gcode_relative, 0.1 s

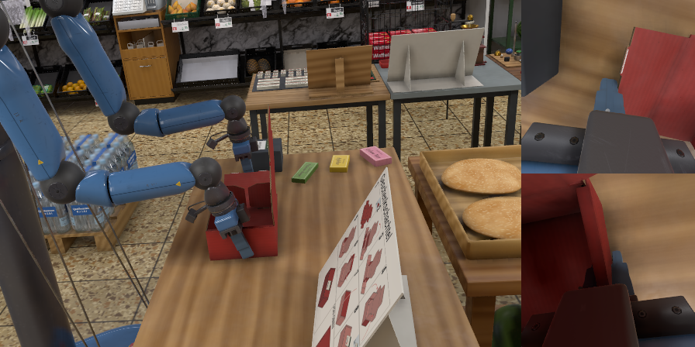R 550 -160 821, 32 1 -95, 3 -100 0, 13. L 526 257 840, 10 12 -99, 5 -99 -11, 0. Base. Camera 721 -1316 1538, -9 91 -41, 99 6 -10

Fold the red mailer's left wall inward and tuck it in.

T1 G91 G1 X0.0 Y0.0 Z0.0 A0.0 B0.0 C0.0 S4.0
T2 G91 G1 X0.4 Y-13.8 Z9.8 A-2.1 B-0.7 C-0.4 S0.0
